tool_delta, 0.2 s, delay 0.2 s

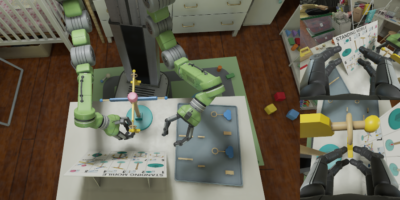R -160 1020 290, 60 80 -1, -2 0 -100, 12, tips 18 -13 145, 18 15 146, -18 6 144, -18 -10 144. L 29 887 223, -62 47 -63, -74 -7 67, 42, tips 19 29 147, 18 -29 147, -18 -29 147, -18 29 147. Base. Camera 1201, -6 91 40, 100 7 0

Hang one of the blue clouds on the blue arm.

R500501476500500500534t500482501i500516501m500524502r500480502 L415427526521491490499t500500500i500500500m500499500r500500500 B500500500
